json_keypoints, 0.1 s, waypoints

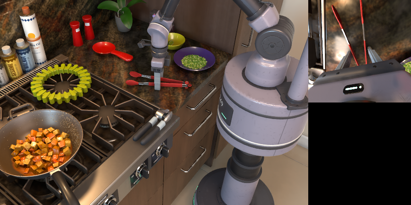R 386 -212 924, 0 0 -100, -32 -95 0, 60. Camera 555 896 1809, -10 -74 -67, -99 13 0
{"arm": {"points": [385.9, -211.9, 1044.3, 399.0, -174.5, 924.3, 373.7, -249.8, 924.4]}}

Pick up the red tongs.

{"arm": {"points": [385.3, -211.2, 1045.4, 392.6, -193.2, 925.3, 380.1, -230.7, 925.5]}}
